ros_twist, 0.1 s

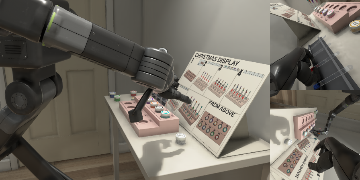R 534 -216 177, 71 50 -50, -58 81 0, 25, tips 15 19 125, 15 75 126, 6 43 74, -10 40 66, -21 39 59. L 501 366 23, 1 -2 -100, -41 91 -2, 7, tips 17 -31 107, 18 -62 108, 6 -43 75, -10 -40 66, -21 -39 59. Base. Camera 488 -840 367, -13 96 -26, 99 13 0

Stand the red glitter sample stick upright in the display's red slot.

right_twist: {linear: {x: 0.000, y: 0.000, z: 0.000}, angular: {x: 0.00, y: 0.00, z: 0.00}}
right_gripper: {position: 0.026}
right_thumb: {thumb_x: 0.000, thumb_y: 0.000, thumb_z: 0.000}
right_index: {index_x: 0.000, index_y: 0.000, index_z: 0.000}
right_middle: {middle_x: 0.000, middle_y: 0.000, middle_z: 0.000}
right_ring: {ring_x: 0.000, ring_y: 0.000, ring_z: 0.000}
right_little: {little_x: 0.000, little_y: 0.000, little_z: 0.000}
left_twist: {linear: {x: 0.000, y: 0.001, z: -0.023}, angular: {x: 0.00, y: 0.00, z: 0.00}}
left_gripper: {position: 0.007}
left_thumb: {thumb_x: 0.000, thumb_y: 0.000, thumb_z: 0.000}
left_index: {index_x: 0.000, index_y: 0.000, index_z: 0.000}
left_middle: {middle_x: 0.000, middle_y: 0.000, middle_z: 0.000}
left_ring: {ring_x: 0.000, ring_y: 0.000, ring_z: 0.000}
left_little: {little_x: 0.000, little_y: 0.000, little_z: 0.000}
cmd_vel: {linear: {x: 0.000, y: 0.000}, angular: {z: 0.00}}
